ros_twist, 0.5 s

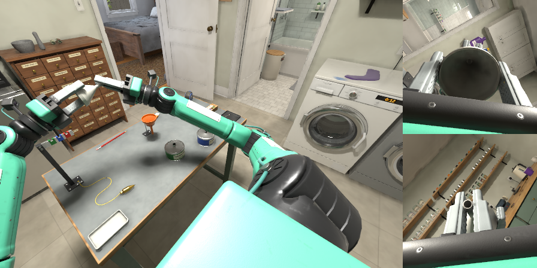R 668 -266 373, 65 66 39, 65 -20 -73, 9. L 670 -208 358, 4 -97 26, -60 18 78, 68. Camera 108 -68 596, 47 -59 -66, -78 -63 0

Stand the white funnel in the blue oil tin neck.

right_twist: {linear: {x: -0.002, y: -0.001, z: 0.000}, angular: {x: 0.00, y: 0.00, z: 0.00}}
right_gripper: {position: 0.029}
left_twist: {linear: {x: 0.000, y: 0.001, z: -0.001}, angular: {x: 0.00, y: 0.00, z: 0.00}}
left_gripper: {position: 0.064}
